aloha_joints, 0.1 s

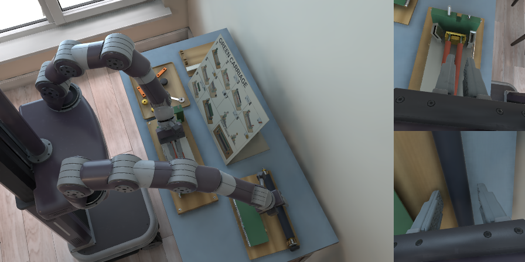R joints 22 75 6 50 21 24 55, 667 -403 33, 46 -3 -89, 88 -6 46, 56. L joints -26 38 22 105 100 40 21, 383 -123 112, 0 -70 -71, -100 0 0, 18. Torso joints 710. Base. Camera 266 -747 1474, 14 45 -88, 94 -34 -2
[-0.450, 0.669, 0.385, 1.828, 1.743, 0.696, 0.371, 0.19, 0.388, 1.308, 0.103, 0.878, 0.363, 0.412, 0.954, 0.60, 0.710, 0.000, 0.000, 0.000]

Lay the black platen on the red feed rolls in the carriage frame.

[-0.450, 0.670, 0.385, 1.828, 1.743, 0.695, 0.372, 0.19, 0.388, 1.313, 0.100, 0.872, 0.361, 0.417, 0.957, 0.17, 0.710, 0.000, 0.000, 0.000]
